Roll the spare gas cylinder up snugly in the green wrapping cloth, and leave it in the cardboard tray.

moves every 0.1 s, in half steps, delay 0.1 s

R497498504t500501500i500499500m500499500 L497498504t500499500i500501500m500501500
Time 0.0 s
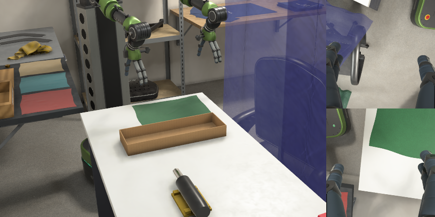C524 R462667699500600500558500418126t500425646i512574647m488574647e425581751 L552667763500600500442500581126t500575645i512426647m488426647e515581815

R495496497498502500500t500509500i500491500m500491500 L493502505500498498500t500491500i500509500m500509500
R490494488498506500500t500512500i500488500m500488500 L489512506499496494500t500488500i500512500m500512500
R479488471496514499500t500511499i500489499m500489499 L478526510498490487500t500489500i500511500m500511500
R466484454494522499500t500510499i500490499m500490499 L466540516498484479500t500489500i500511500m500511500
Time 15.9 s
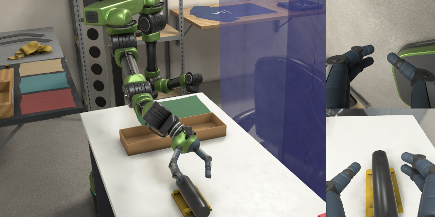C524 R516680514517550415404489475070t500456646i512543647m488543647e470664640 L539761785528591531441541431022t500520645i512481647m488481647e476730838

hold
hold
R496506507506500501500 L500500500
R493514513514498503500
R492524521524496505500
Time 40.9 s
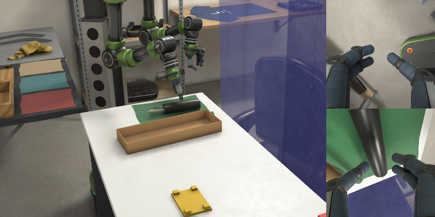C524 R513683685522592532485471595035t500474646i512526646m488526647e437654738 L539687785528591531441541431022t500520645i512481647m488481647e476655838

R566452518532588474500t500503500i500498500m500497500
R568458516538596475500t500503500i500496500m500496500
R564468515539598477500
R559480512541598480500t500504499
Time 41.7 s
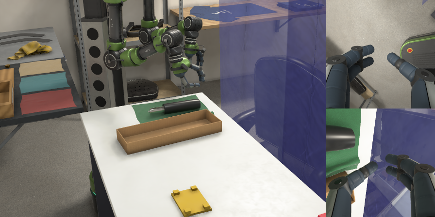C524 R535673689571570511561432541015t500485644i512517646m488516646e439655734 L539687785528591531441541431022t500520645i512481647m488481647e476655838

R523504507540594492500
R517500508538586495500t500499500
R513496509533576497500
R507494507525556497500
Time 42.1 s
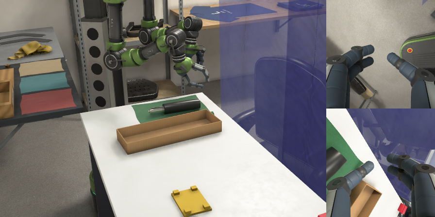C524 R540674690573567487566426488022t500480646i512519646m488519647e439655733 L539687785528591531441541431022t500520645i512481647m488481647e476655838

R503494505519540498500
hold
R500496502
hold
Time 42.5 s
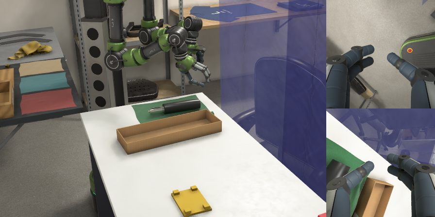C524 R540673691570568477560428466022t500480646i512519646m488519647e440655732 L539687785528591531441541431022t500520645i512481647m488481647e476655838

hold
R498500502500500500500
B500500494
B500501485
B501502474
B501503463
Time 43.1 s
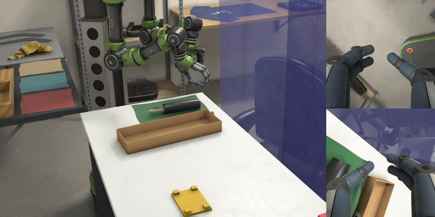C524 R539673689569568476559428464022t500480646i512519646m488519647e439655732 L539687783528591530440541432022t500520645i512481647m488481647e477655837

B501504453
B501504444
B502504437
B502505431
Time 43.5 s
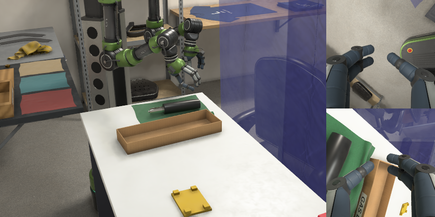C524 R526673679565568467554428457022t500480646i512519646m488519647e433655735 L539687772532591526431541441022t500520645i512481647m488481647e485655834

B502506426
B502506422
B502506420
B502505420
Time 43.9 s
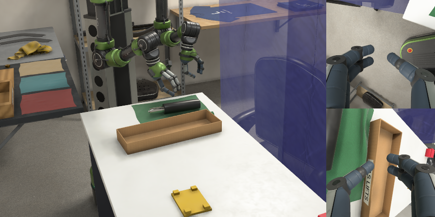C524 R502673666556568454543428446022t500480646i512519646m488519647e424655740 L535687754537591519420541457022t500520645i512481647m488481647e496655826

B502505422
B502505425
B502506429
B502505435
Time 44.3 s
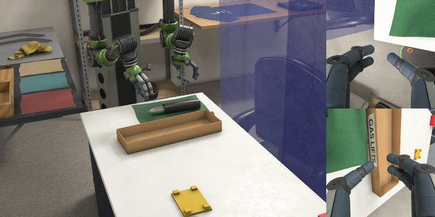C524 R474673658544568442529428437022t500480646i512519646m488519647e415655749 L527687736540591510412541477022t500520645i512481647m488481647e505655815

B502504442
B501503450
B501503460
B501503470
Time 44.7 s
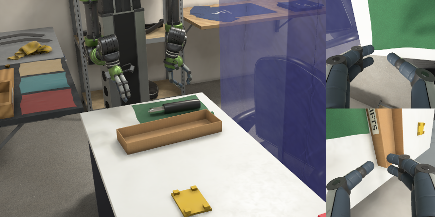C524 R452673656533568435518428433022t500480646i512519646m488519647e410655756 L518687724541591502409541493022t500520645i512481647m488481647e510655806

B500502481
B500500491
hold
hold
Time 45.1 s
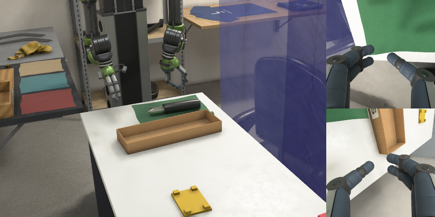C524 R444673657529568433513428432022t500480646i512519646m488519647e409655759 L514687720541591500409541499022t500520645i512481647m488481647e512655802

hold
hold
hold
R507502497503508496500 L500496492499496504500
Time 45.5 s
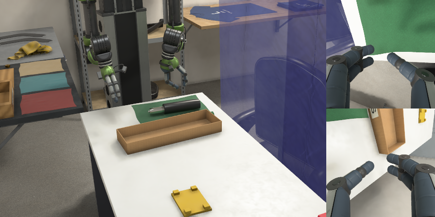C524 R444673657529568433513428432022t500480646i512519646m488519647e409655759 L514687720541591500409541499022t500520645i512481647m488481647e512655802

R516508491508518489500 L503490476498492508500
R533516480518536481500 L506484452497486514500
R548524473528552475500 L510478431496480520500
R564528468539568471500 L515472407497478526500
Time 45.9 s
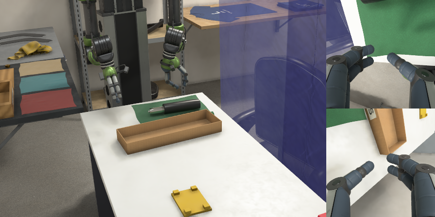C524 R446675655526570433503430428022t500480646i512519646m488519647e409655756 L514685716538593501408538495022t500520645i512481647m488481647e512656798

R572532468547580469500 L522472392496478532500
R577528471555588470500 L528476383496482532500
R580524478561592474500 L532484382496484532500
R580514486564594476500 L534492382496488528500
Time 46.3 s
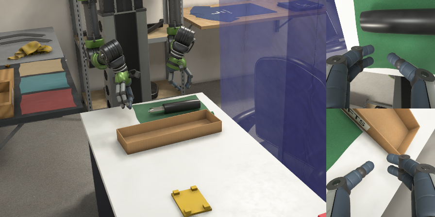C524 R458680649511583445458454422022t500480646i512519646m488519647e414655742 L517681698521598503404521482022t500520645i512481647m488481647e513654780

R582508490565594481500 L535500387497490526500
R577500495562586486500 L533506397496492520500
R567496499557574489500 L531508410495492515500
R551494502542556492500 L522506433494494509500
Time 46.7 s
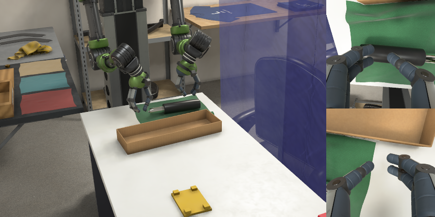C524 R472683647499597478416487447022t500480646i512519646m488519647e422652726 L523681678505600503403505475022t500520645i512481647m488481647e519649762

R534494503530538494500 L515504456494494507500
R518494504515520497500 L508502479
L504500493
hold
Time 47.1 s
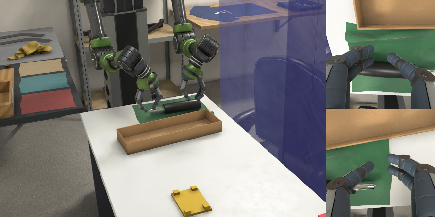C524 R479682648500600499404500470022t500480646i512519646m488519647e426649718 L526683668500600500404500471022t500520645i512481647m488481647e522646755

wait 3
R500500500
R498500500 L498498502
hold
R498500502
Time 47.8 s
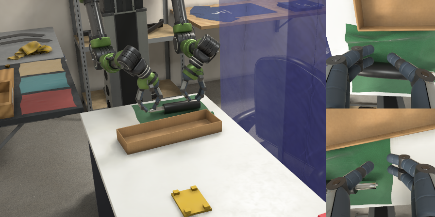C524 R480682648500600500404500471022t500480646i512519646m488519647e426649718 L526682668500600500404500471022t500520645i512481647m488481647e522645755

hold
hold
R500510502 L500510502
R500524500 L500524500
R500542500 L500544500
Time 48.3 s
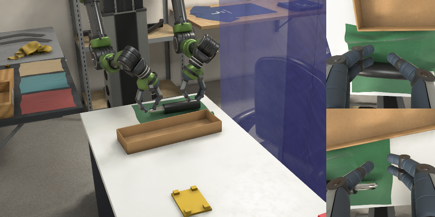C524 R479683648500600500404500471022t500480646i512519646m488519647e426649718 L526683667500600500404500471022t500520645i512481647m488481647e522645755

R500554498 L500554498
R501554494 L501554494
R504544491 L504544489
R505528487 L507528477
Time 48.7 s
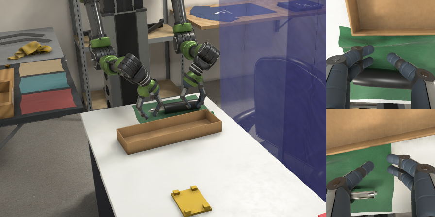C524 R479691647500600500404500471022t500480646i512519646m488519647e426649719 L526691667500600500404500471022t500520645i512481647m488481647e522646755

R506512483 L510514469
R506504481 L511504466
R506500479 L511500466
R506498483 L508498469
